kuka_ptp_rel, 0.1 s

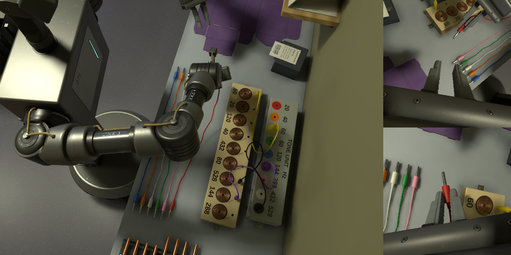R joints 102 0 -109 87 -42 3 75, 549 130 115, 16 50 -85, 93 20 29, 12. L joints 106 75 -93 128 -54 10 95, 478 301 212, 39 -55 -74, -82 -57 0, 22. Torso joints 668. Base. Camera 495 -482 1138, -3 36 -93, 100 8 0

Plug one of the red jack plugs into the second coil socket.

R: PTP_REL {A1 2.09, A2 -0.85, A3 -1.22, A4 -0.65, A5 -0.80, A6 0.90, A7 -4.21}
R: GRIP(0.3)
